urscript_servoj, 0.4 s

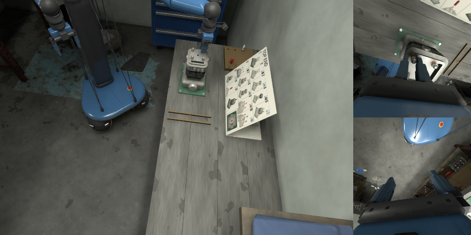R joints 3 -40 143 0 -98 -3, 217 -222 192, 10 0 -99, 0 100 0, 94. L joints 14 36 66 0 -102 -140, 626 352 214, 0 -1 -100, 81 -59 0, 22. Torso joints 835. Base. Camera 1228 -394 1046, -36 37 -86, 62 78 8
servoj([0.0549, -0.6917, 2.4991, 0.0060, -1.7045, -0.0529]) # right
rq_move(0) # right
servoj([0.2473, 0.6314, 1.1450, 0.0058, -1.7757, -2.4492]) # left
rq_move(195) # left
set_torso([0.835])
set_base([0.000, 0.000, 0.0000])

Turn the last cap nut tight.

servoj([0.0571, -0.6920, 2.4989, 0.0067, -1.7042, -0.0549]) # right
servoj([0.2488, 0.6475, 1.1187, 0.0029, -1.7621, -1.5141]) # left
rq_move(196) # left
set_base([0.000, 0.000, 0.0001])
